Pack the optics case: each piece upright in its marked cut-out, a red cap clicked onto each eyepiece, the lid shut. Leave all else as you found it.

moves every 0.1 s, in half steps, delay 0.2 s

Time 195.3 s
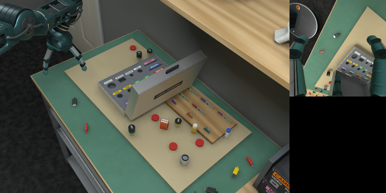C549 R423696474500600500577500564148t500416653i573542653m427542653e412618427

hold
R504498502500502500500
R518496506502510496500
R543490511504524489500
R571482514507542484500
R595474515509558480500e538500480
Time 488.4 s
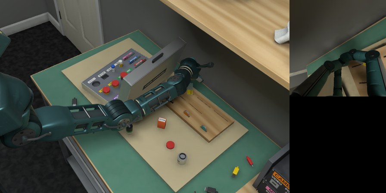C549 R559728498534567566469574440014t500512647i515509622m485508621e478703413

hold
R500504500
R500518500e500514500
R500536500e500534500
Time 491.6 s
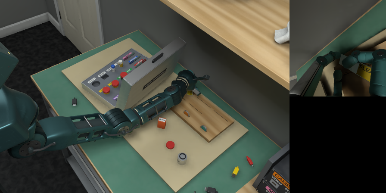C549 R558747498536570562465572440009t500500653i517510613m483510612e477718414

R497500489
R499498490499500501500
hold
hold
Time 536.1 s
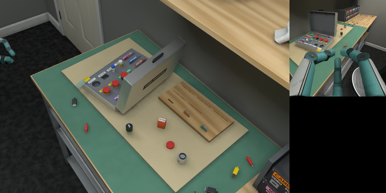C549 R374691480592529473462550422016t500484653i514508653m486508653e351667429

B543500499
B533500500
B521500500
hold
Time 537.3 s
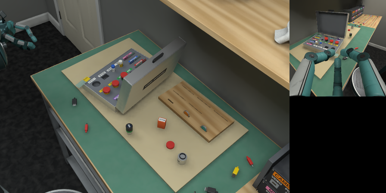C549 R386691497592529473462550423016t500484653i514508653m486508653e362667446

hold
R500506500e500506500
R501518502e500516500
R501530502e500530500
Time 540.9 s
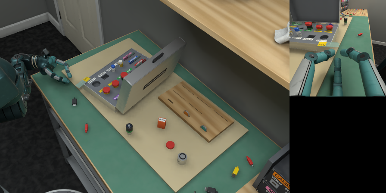C549 R418740494580525445441549436016t500484653i514508653m486508653e380710456

R512502497500504500500
R500500500
hold
hold
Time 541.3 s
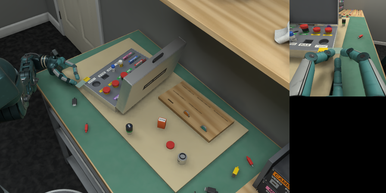C549 R422741493577524442438548438016t500484653i514508653m486508653e383709458

R505504498500498500500
R512508492
R515506489
R515502489
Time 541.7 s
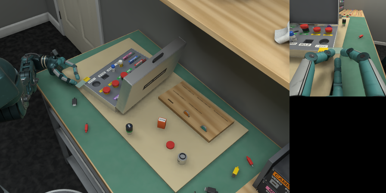C549 R423742493578524442439548438016t500484653i514508653m486508653e383712456

R513502490
R511500491
R508500494
R505500496
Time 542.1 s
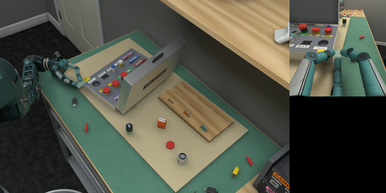C549 R426742491578524442439548438016t500484653i514508653m486508653e386717452

hold
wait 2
Rt500506500i495497500m505497500
R502500499
Rt500506500i495497500m505497500
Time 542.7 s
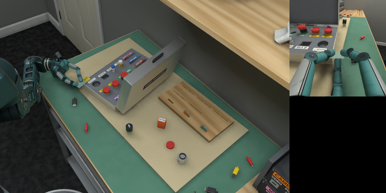C549 R426742490578524442439548438016t500484653i514508653m486508653e386718451

Rt500506500i495497500m505497500
Rt500506500i495497500m505497500
Rt500502499i498499499m503498499
Rt500504497i495497496m507496495
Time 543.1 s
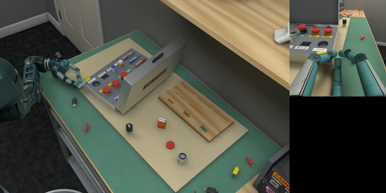C549 R427742490578524442439548438003t500491653i509505653m490506654e386718451

Rt500507495i491495493m511494492
Rt500509495i489493493m513493492
hold
hold
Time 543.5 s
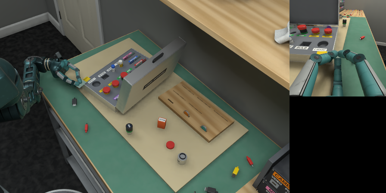C549 R427742490578524442439548438000t500492652i507504652m491505653e386718451

hold
hold
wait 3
R500496500
R500492500
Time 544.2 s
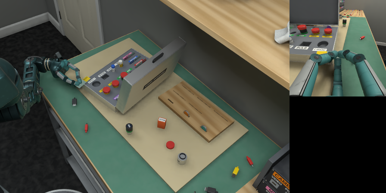C549 R427742490578524442439548438000t500493652i506504652m492505653e386718451

R500488500
R499486498
R500480500
R500476500
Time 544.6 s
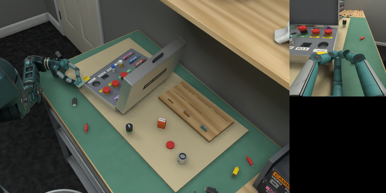C549 R427740490578524442439548438000t500493652i506504652m492505653e386719450

R500478500
hold
hold
hold
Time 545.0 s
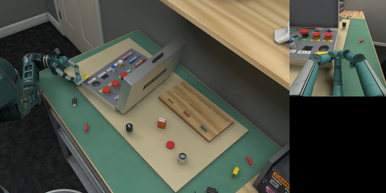C549 R426736490578524442439548438000t500493652i506504652m492505653e387720449

R521492508508500508500
R548482518515500515500
R573472527527500525500
R590468530534500531500
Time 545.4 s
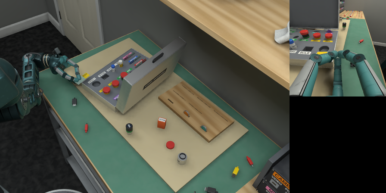C549 R429735491577529443437548439000t500493652i506504652m492505653e389721449

R605464534539498538500
R613464537541496539500
R619470541544496540500
R621480540545496541500
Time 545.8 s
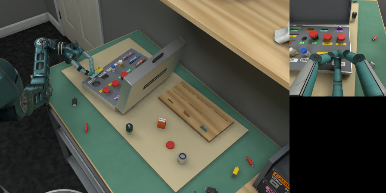C549 R448730498567558454426545450000t500493652i506504652m492505653e401719452

R623490540543494542500
R624498537541494543500
R627504533541494543500
R625510530541496543500
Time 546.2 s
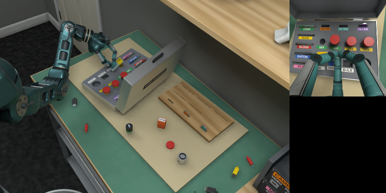C549 R472727507546586478415535461000t500493652i506504652m492505653e420712456

R614518524538498542500
R596524519533500540500
R565530513524500529500
R536532506516500517500
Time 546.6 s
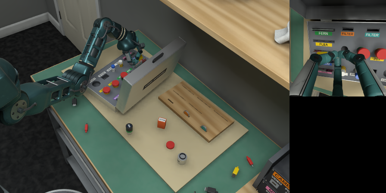C549 R496729513518598503408518466000t500493652i506504652m492505653e441702453

R510526502509500509500
R502512499503500503500
hold
hold
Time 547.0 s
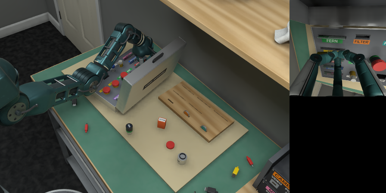C549 R502734515506599513406510468000t500493652i506504652m492505653e446701451

hold
hold
R498502501
hold
hold
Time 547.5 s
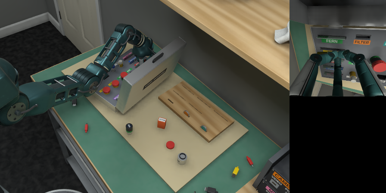C549 R502735515507599513406511468000t500493652i506504652m492505653e446701451

hold
R500506500
R501510497
R501514497498500501500
R499514498
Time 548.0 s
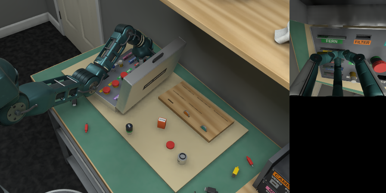C549 R502736515507599513406511468000t500493652i506504652m492505653e445702451

R497514497
R495514494
R497510497
R499510498
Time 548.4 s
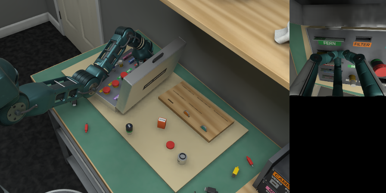C549 R502739514506599513406510468000t500493652i506504652m492505653e445703450

hold
R499504498
hold
hold
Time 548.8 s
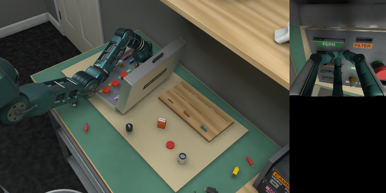C549 R502740514507599513406510468000t500493652i506504652m492505653e445704450

R501500502495500504500
R503500503492500508500
R504500505489498509500
R503500503489498509500
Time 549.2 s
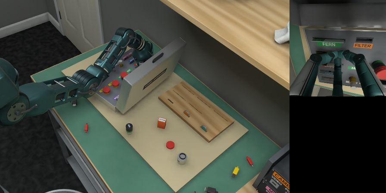C549 R502740515504599510406507468000t500493652i506504652m492505653e446700451

R503498503491500509500
R503498503492502508500
R501498502495500504500
hold
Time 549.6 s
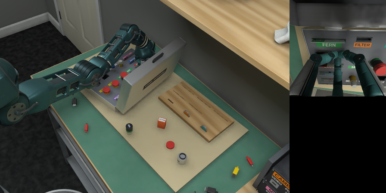C549 R503740515498600503406499467000t500493652i506504652m492505653e449691454

hold
R500500500
hold
Rt500504497i494497496m508495495
R500502500t500498499i501500499m501499498
Rt500494500i505503500m497502499
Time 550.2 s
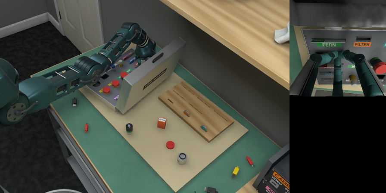C549 R503740515497600503406498467000t500493652i506504652m492505653e449689455

R500500500t500493501i506504501m496502500
R500492500t500494501i506504501
R500484500t500498500i503502501
R500480500
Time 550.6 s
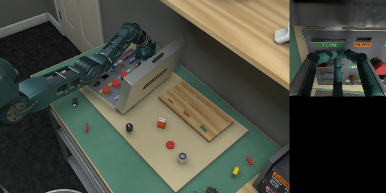C549 R503740515497600503406498467010t500486652i511506652m489507652e449689455

R500482500t500501500i499500500
R500488500
hold
hold
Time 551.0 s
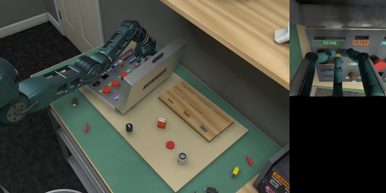C549 R503736515497600503406498467012t500485652i513507652m488507653e449689455

hold
R503490503506512504500t500494500i505503500m495503500
R508480503512526508500t500489500i510506500m490506500
R513470505520538511500t500486500i512507500m488507500
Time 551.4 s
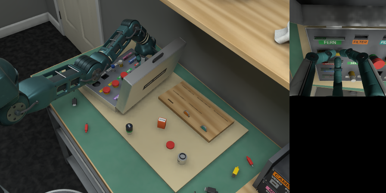C549 R503736515496600504405498469014t500484652i513508652m487508653e450688455

R516464506525548513500
R517456508529556516500
R517452508530560517500
R517450508529560520500
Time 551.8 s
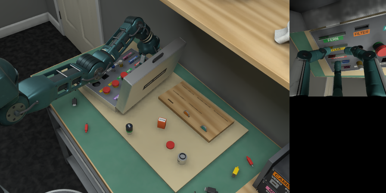C549 R506728517492597523400491500041t500471652i524514652m475514653e453685454

R519450509529560520500
R519450509529560520500
R519452509529560522500
R520452506530562524500
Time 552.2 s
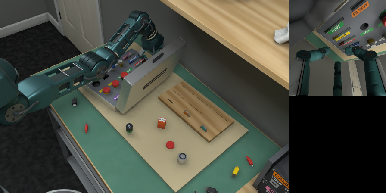C549 R509718520494589546411474538042t500471652i525515652m475515653e456681452

R521452504528562525500
R521452504528560525500
R521452504529558526500
R524454500528558529500
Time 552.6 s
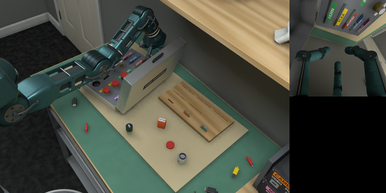C549 R514708521504577564440450563042t500471652i525515652m475515653e459678451

R527454497528558529500
R528458494529556531500
R530460489530556533500
R531458486531554535500
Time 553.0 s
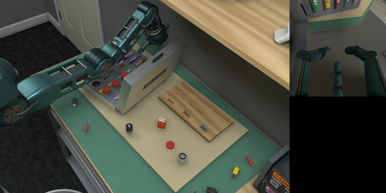C549 R519698521518565574481428567042t500471652i525515652m475515653e462675448

R532460484530554537500
R533462481530552539500
R533466476530550539500
R532468473530550539500
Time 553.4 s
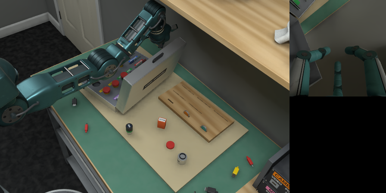C549 R526690518532555577524416549042t500471652i525515652m475515653e467672444

R531470466529550542500
R529472463528548544500
R529474457528548544500
R526482449528548544500
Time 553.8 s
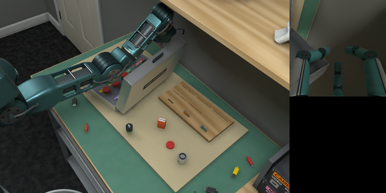C549 R533683512544550575560422517042t500471652i525515652m475515653e471672438

R522490442526550543500
R522500436522552545500
R519506430520552546500
R514514424520552544500
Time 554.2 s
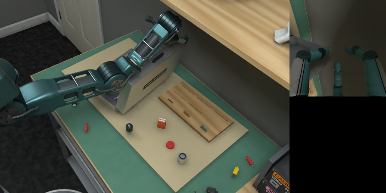C549 R538681500553552567581445479042t500471652i525515652m475515653e474678431

R511522421517554543500
R506528421515554544500
R504532421513554544500
R499540424512556543500
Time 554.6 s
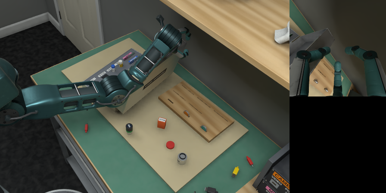C549 R541685484558562552578475443042t500471652i525515652m475515653e476688423

R495546425512556543500
R488550429512556543500
R484552430511558543500
R478560435510558542500
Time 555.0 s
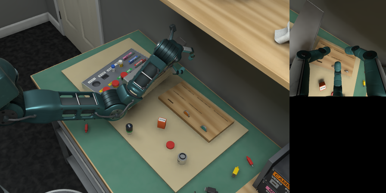C549 R540694468554576536553502416042t500471652i525515652m475515653e474698416

R473564440511558539500
R467568445510560537500
R464568448510562537500
R463568451509562535500
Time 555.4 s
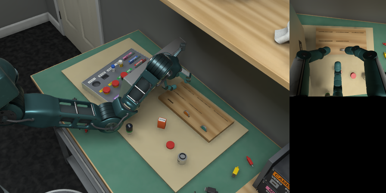C549 R534707455543587522512519403042t500471652i525515652m475515653e469709411

R462568454508562534500
R462568458508562532500
R463566462509564529500
R468558468507560525500
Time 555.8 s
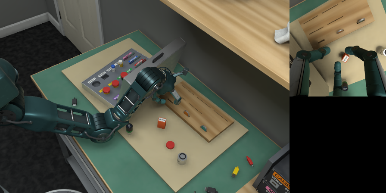C549 R526721445528595512464522409042t500471652i525515652m475515653e461719408

R473550475505554522500
R484544483503540516500
R489536490502524510500
R496522495500510504500
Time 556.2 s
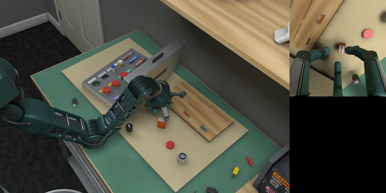C549 R520732439517598508430518431042t500471652i525515652m475515653e454726407

hold
R500500500500500500500
hold
R500500500
R502504499
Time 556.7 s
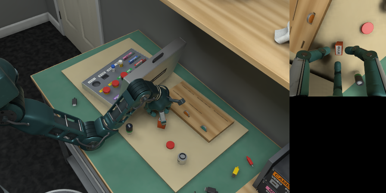C549 R520735438515599508427517434042t500471652i525515652m475515653e453727407

R502510499
R502516499
R500518500
R500520500
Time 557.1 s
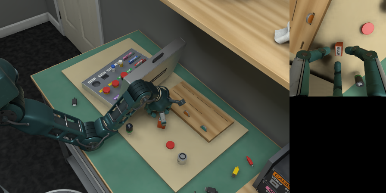C549 R520737438515599508427517434042t500471652i525515652m475515653e452728407

R500520500
R500520500
R500518500
R500514500
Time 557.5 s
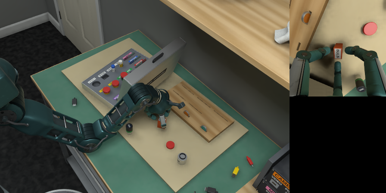C549 R520741438515599508427516434042t500471652i525515652m475515653e450729406

R500510500
hold
R500502500
hold
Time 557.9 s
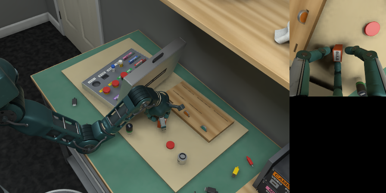C549 R520743438515599508427516434042t500471652i525515652m475515653e449730406

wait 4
R500498500
hold
hold
hold
Rt500505500i496498500m505497500
hold
Rt500505500i496498500
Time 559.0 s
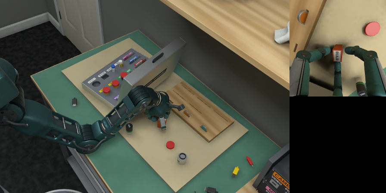C549 R520743438515599508427517434042t500471652i525514652m475515653e449730406

Rt500505500i496498500m505497500
Rt500505500i496498500m505497500
Rt500505500i496498500m505497500
Rt500505500i496498500m505497500
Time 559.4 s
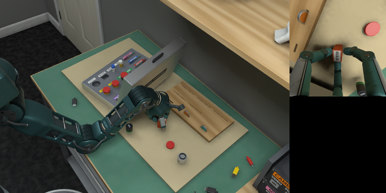C549 R520743438515599508427517434028t500478652i520512652m481511653e449730406

Rt500502499i497499499m503498498
Rt500505497i493496496m507496496
Rt500508496i489494494m511494494
R501490502500498500500t500508496
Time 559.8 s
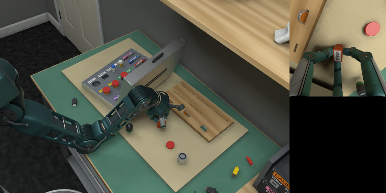C549 R520743438515599508427517434024t500480653i519511653m483510653e449730406

R499470503502496499500
R500444504504490500500
R499424507509482500500
R499404512513474499500
